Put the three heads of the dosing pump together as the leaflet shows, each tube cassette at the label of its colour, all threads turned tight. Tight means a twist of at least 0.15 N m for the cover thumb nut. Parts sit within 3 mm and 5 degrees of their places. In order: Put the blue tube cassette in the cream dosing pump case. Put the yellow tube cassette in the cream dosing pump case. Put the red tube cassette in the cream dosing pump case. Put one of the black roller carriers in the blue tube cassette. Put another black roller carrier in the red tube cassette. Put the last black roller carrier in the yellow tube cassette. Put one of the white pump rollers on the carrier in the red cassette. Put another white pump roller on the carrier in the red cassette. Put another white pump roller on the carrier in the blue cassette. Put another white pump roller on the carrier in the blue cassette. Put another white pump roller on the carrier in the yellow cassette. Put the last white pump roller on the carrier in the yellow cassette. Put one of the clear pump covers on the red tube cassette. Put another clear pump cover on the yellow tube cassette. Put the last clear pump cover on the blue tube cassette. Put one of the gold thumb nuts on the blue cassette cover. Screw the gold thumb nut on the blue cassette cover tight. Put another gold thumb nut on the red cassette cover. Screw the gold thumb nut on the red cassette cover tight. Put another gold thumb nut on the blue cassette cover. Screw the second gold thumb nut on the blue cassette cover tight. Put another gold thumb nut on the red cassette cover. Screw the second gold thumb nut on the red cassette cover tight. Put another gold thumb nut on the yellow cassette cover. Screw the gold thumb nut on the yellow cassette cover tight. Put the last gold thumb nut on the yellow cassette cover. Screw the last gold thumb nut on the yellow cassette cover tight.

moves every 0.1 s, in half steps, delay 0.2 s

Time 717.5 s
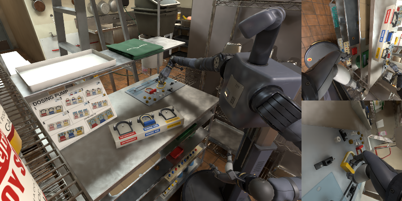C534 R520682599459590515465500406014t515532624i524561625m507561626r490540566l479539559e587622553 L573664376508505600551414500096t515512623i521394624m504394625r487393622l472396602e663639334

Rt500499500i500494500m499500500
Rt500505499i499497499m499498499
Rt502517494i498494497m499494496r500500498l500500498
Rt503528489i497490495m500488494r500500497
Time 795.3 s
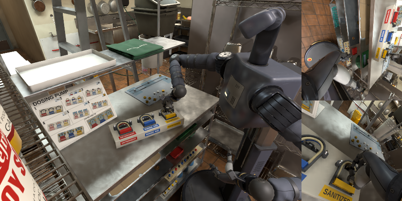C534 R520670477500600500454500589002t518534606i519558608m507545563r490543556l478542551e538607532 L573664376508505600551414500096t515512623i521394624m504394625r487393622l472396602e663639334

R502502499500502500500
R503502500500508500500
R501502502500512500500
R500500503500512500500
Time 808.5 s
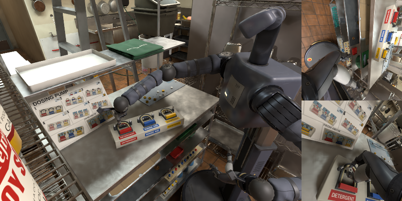C534 R448664442500600499469501595004t516533624i516559626m506545563r490543555l478541551e517598468 L573664376508505600551414500096t515512623i521394624m504394625r487393622l472396602e663639334

hold
hold
R501506502
R503510500
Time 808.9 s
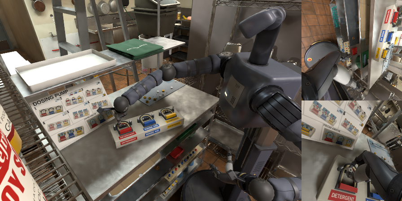C534 R448664442500600499469501595004t516533624i516559626m506545563r490543555l478541551e517598468 L573664376508505600551414500096t515512623i521394624m504394625r487393622l472396602e663639334

R502512499
R500508500
R500504500
R500502503
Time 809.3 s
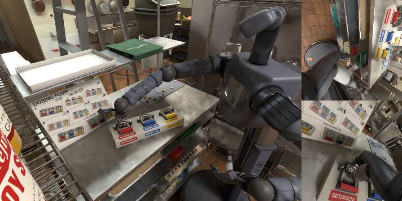C534 R448667442500600499469501595004t516533624i516559626m506545563r490543555l478541551e517600468 L573664376508505600551414500096t515512623i521394624m504394625r487393622l472396602e663639334

R498500501
R499500498
R502500496
hold
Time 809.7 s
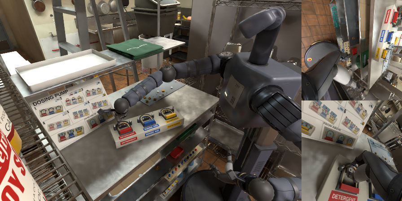C534 R448667442500600499469501595004t516533624i516559626m506545563r490543555l478541551e517600467 L573664376508505600551414500096t515512623i521394624m504394625r487393622l472396602e663639334

R504500502
R502500503
R498500504
R497500502
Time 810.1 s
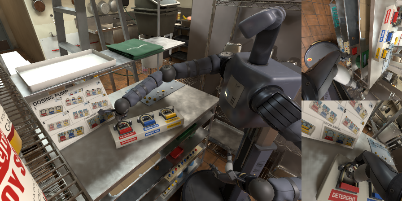C534 R449667442500600499469501595004t516533624i516559626m506545563r490543555l478541551e517600468 L573664376508505600551414500096t515512623i521394624m504394625r487393622l472396602e663639334

R499504498
hold
R502504499
hold
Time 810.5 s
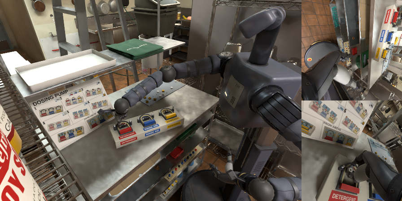C534 R448667442500600499469501595004t516533624i516559626m506545563r490543555l478541551e517600467 L573664376508505600551414500096t515512623i521394624m504394625r487393622l472396602e663639334

hold
hold
R500504500
R500510500
R500510500
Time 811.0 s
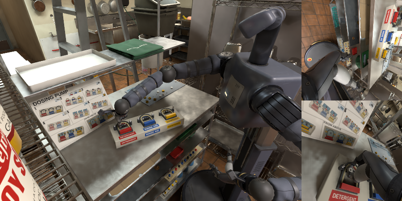C534 R448668442500600499469501595004t516533624i516559626m506545563r490543555l478541551e518600467 L573664376508505600551414500096t515512623i521394624m504394625r487393622l472396602e663639334

R498506501
hold
R500502500
hold
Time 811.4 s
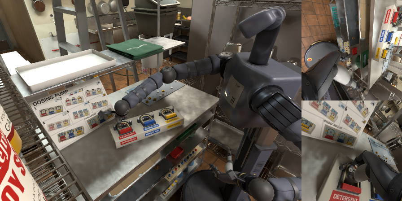C534 R448670442500600499469501595004t516533625i516559626m506545563r490543555l478541551e518601467 L573664376508505600551414500096t515512623i521394624m504394625r487393622l472396602e663639334

hold
hold
Rt500509497
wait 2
Rt500505499i500496499
Rt501500500i500501500
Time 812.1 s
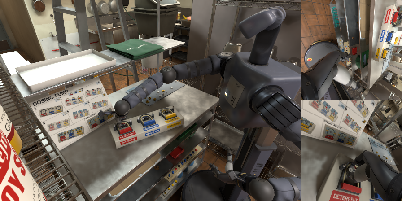C534 R448670442500600499469501595004t516533624i516559626m506545563r490543555l478541551e518602467 L573664376508505600551414500096t515512623i521394624m504394625r487393622l472396602e663639334

Rt500499500i500502500
Rt500497500i500503500
Rt500496500i499504500
Rt500494500i499507500m500500502r500499502l500499502
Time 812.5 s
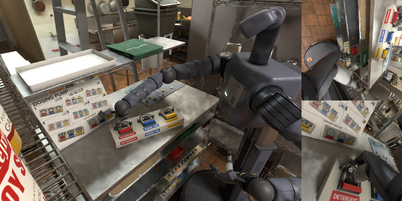C534 R448670442500600499469501595006t516531625i516560626m506545563r490543555l478541551e518602467 L573664376508505600551414500096t515512623i521394624m504394625r487393622l472396602e663639334

Ri499508500m500501504r500496503l501497503
Ri500508500m500500505r500499505l500498505
Rt500498500i500508501m500498508r500499504
Rt499500500m500498506r500500506l500500502
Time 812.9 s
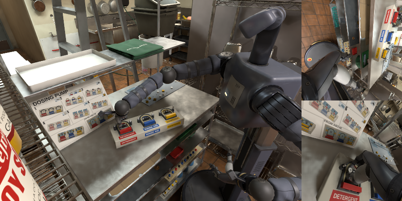C534 R448670442500600499469501595014t515526624i515564624m507545567r490540559l478539554e518602467 L573664376508505600551414500096t515512623i521394624m504394625r487393622l472396602e663639334

R498490504t500501500i499507501l501500502
R498472504i499506501m500500503r500500504l501500504
R505468516t500506499i500497500m500500501r500500501l501500503
R519482536500502500500t500510498i501489498m500500498r500500498l500501499
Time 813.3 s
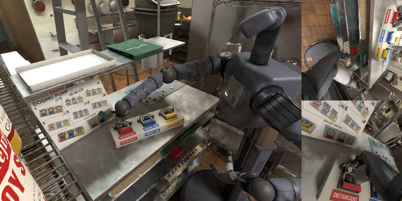C534 R448667442500600499469501595016t515526624i515570625m507543573r490540565l479539558e517600468 L573664376508505600551414500096t515512623i521394624m504394625r487393622l472396602e663639334

R530496560i501489498m500500497r500500497l501500497
R538506580t500496501i500502501m499500501r500500501l500500501e502486606
R544508590l500500502e508480606
R546508594502502499500m500500502l500500502
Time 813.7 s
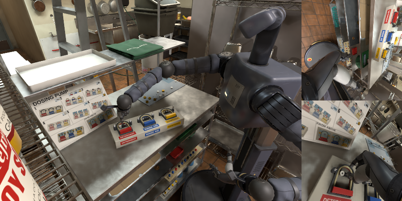C534 R454665454500600500470500595003t515534623i516562624m506543571r490540563l479539557e517597486 L573664376508505600551414500096t515512623i521394624m504394625r487393622l472396602e663639334

R547508591m500500501r500500501
R547512591499502498500
R545510589499502498500
R545510592e539492584
